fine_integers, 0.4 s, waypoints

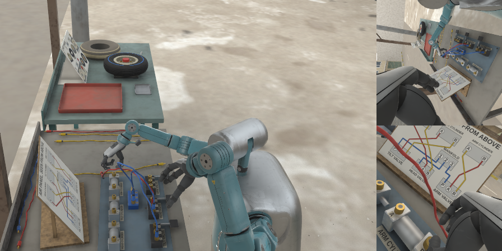R 549 -489 927, -2 22 -98, 96 27 4, 13, tips 17 27 107, 17 67 107, 7 43 74. L 388 277 1392, 58 5 -81, 0 100 6, 96, tips 15 12 123, 21 -106 124, 4 -106 125. Base. Camera 518 1240 2153, -16 -86 -49, -99 14 7
54910,-48937,92736,-17978,-23853,-2437,1288,1725,2707,10652,1734,6673,10740,651,4317,7404,38759,27654,139231,275,25173,798,9600,1520,1200,12309,2118,-10572,12422,409,-10627,12528,0,0,0

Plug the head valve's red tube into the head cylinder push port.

60217,-53598,90180,-17997,-27274,1358,1297,1796,2676,10652,1735,6672,10733,651,4322,7421,38760,27648,139202,279,25179,786,9600,1520,1200,12309,2118,-10572,12422,408,-10627,12528,8,-20,1
